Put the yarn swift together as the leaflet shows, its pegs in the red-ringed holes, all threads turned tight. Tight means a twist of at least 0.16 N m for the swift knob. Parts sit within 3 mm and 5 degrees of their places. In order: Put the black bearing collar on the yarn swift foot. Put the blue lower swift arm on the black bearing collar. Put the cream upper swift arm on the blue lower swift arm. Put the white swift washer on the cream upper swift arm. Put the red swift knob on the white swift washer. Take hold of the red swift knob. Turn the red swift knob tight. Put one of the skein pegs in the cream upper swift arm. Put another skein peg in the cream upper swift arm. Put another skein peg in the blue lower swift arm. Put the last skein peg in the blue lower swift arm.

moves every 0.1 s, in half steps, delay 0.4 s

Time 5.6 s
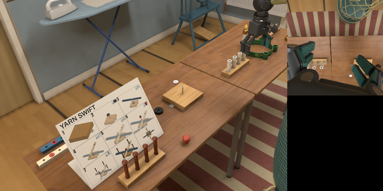C538 R615669545501600500410500457112e725570520

hold
B495500505
B484500519
R498498496 B469499536
B457498551
B449497559
R498498498 B447497561
B450497557
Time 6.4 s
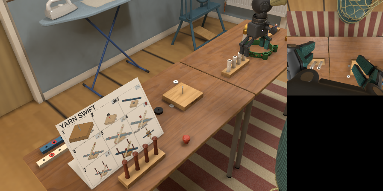C538 R608670534500600499413500450112e721570518

B457498548
R500502502 B469499532
B485500516
B501500510
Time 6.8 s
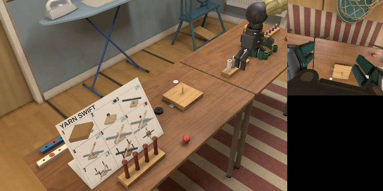C538 R595669509501600500422500437112e708570511

R500502504 B514500518
R496502502 B525500533
B535501547
R494502500 B543502558
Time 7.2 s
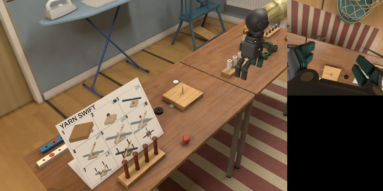C538 R592669499500600500427500432112e704570509

B549503565
B553503569
R498500498 B554503570
R498500498 B553503569
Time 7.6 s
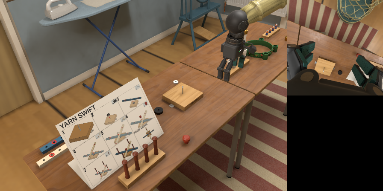C538 R564669498500600500437500423112e674570523

B549503564
B543502555
B534501543
R506496500 B524501531
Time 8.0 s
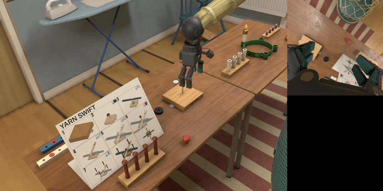C538 R521669490501600500454500411112e623570537

B513500517
R504498500
hold
hold
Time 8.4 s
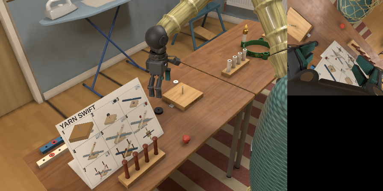C538 R494669479501600500467501406112e589570540

hold
hold
hold
R506512512500496500492 B500500500
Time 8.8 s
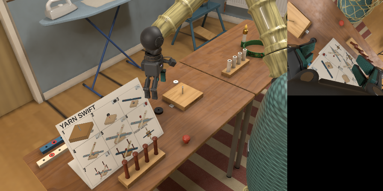C538 R493669479501600500468500405112e587570541

R511530528500492500483
R518546549500486500500
R524558561500482500487e524546551
R522564567500480500500e524554555
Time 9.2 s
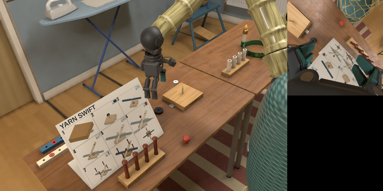C538 R493670480501600500469500405112e588570542

R518566571502478500494e524554551
R516566571502478500500
R516566569500480500495
R514566570500480500500
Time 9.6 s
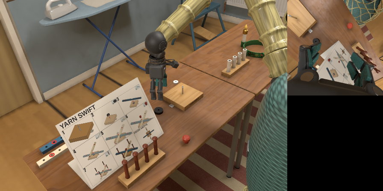C538 R498684494501600500483500401084e592580552

R510568570502480500494e521554539
R506570566502480502500e513556534
R500574560502478502500e503548528
R487572546502480500500e481538517
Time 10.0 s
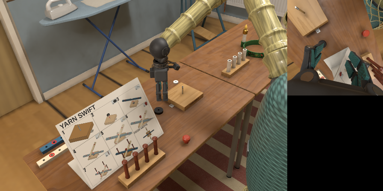C538 R501697508501600499498499400076e597591562

R473568529502484500500e462528507
R466556511502490500500e452516498
R468542499e450510494
R478532493
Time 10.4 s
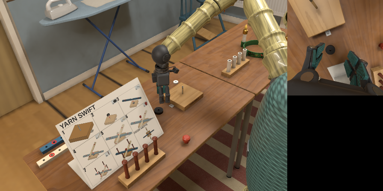C538 R500716522501600500515500401070e598603568

R488522496
R496512498
R500504498
R500502498
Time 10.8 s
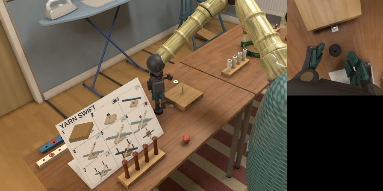C538 R494724523501600500518500402070e588606567

hold
hold
hold
hold
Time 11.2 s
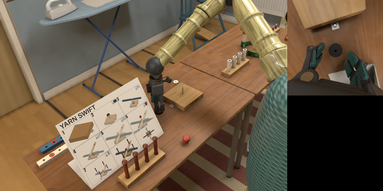C538 R494726522501600501518500402070e586606567

hold
R500498498
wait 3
R502518498
R504536498
R502538500
R502528500e494516506
R502514498e500512506
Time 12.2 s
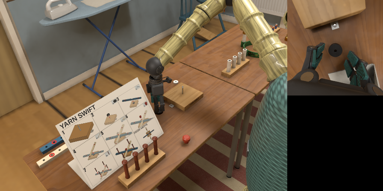C538 R494726522500600501518501402070e586606567

Re500504502
hold
R500500500500500500460
R500500500500500500460
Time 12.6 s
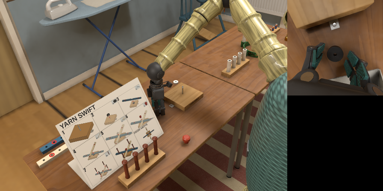C538 R494734522501600501518500402070e583609568

R500500500500500500460
R500498498500500500460
R500498498500500500490
R500500500500500500490
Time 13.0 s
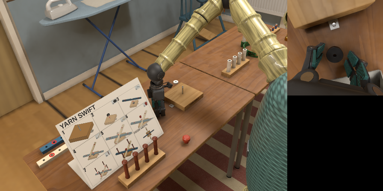C538 R494734522500600500518500402066e583609568

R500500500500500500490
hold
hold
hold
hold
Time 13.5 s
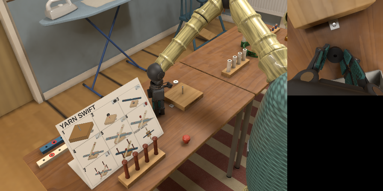C538 R494734522500600500518500402043e583609568

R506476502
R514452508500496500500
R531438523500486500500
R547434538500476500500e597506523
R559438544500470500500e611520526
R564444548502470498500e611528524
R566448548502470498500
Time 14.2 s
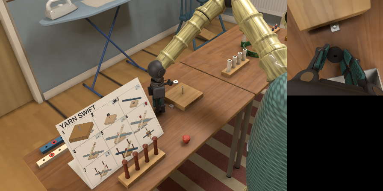C538 R497727524500600500521500402044e592607569

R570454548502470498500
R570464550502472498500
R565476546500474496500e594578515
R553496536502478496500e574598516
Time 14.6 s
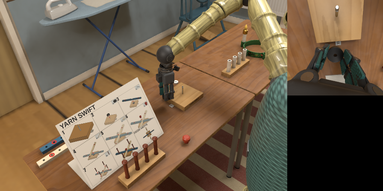C538 R511713535499600500544500410043e618614575

R541514527502484498500e554604514
R523522517502490498500e528572509
R510520506e508534504
R502514500e498516502
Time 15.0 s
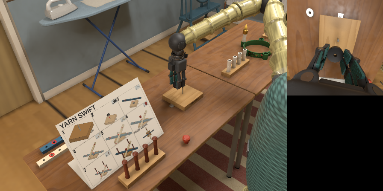C538 R524707544499600500559500420043e640633579

Re500514502
R500500498
Re504516502
hold
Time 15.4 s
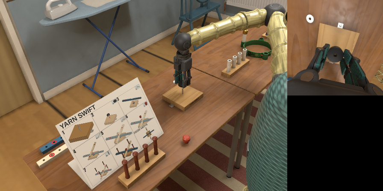C538 R529712548500600500564500423043e644643580

hold
hold
R496498496500500496500
R496500496498500492500
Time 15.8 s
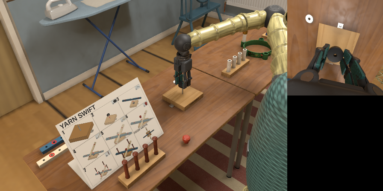C538 R529712548500600501564500423043e644646581

hold
R498500500
R500504500
R500510498
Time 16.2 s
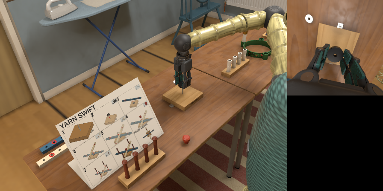C538 R528712547502600501564499424043e642642581

R500522498
R500538498
R498544498
R498542498
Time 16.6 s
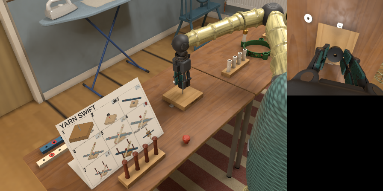C538 R528713547504600500564498423043e641642581

R498534498
R498528498
R498514498
hold
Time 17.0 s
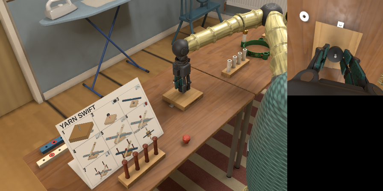C538 R528721548504600500564497423043e640642581

hold
R498500498500500500522
hold
hold
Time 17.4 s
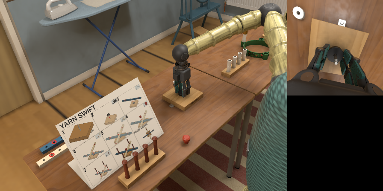C538 R528726548504600500564497423043e639642581

hold
R500498498
hold
R500486498500502500500
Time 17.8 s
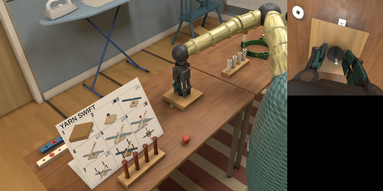C538 R528726547504600500564497424065e638642581

R500464500500506500500
R494446500500516502500
R486438500500528502500
R476440499500534500500e482462495
R464446499500536498500e464446495
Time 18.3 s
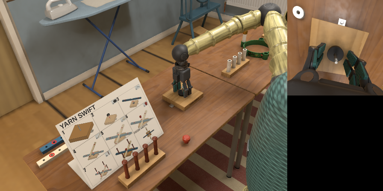C538 R528724547504600500563497423065e639642581

R452454498500536500497e452438492
R444462498502536500500e442432490
R440470500502538500497e440440490
R436478500500536502500e440446488
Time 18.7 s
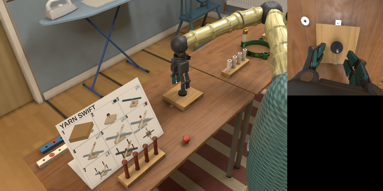C538 R524711547503600499545498411065e636634580

R434482500500536502500e436450486
R434486498500536502500e434454484
R434488496500536502497e437456482
R434486494500536502500e437460480
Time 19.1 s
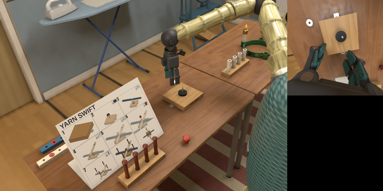C538 R511703547503600499518499402062e623620577

R434488492500536502500e437466480
R434490490502536502500e435468478
R434490488502536502500e435470476
R434490486500536502500e437472474
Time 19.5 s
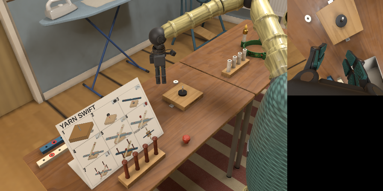C538 R497700547502600499490499400059e607610573

R436490484500536502497e437476474
R437492482500536502500e437480472
R437490480500536502500e437480470
R437492480500536500500e437482468
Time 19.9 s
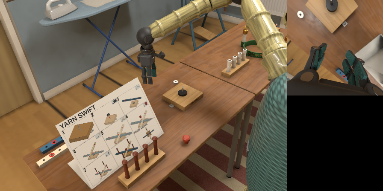C538 R480698544501600499460499408059e592603567

R437492478502536500495e437484468
R437494476502536502500
R437496476500536502500
R439498474500536502500
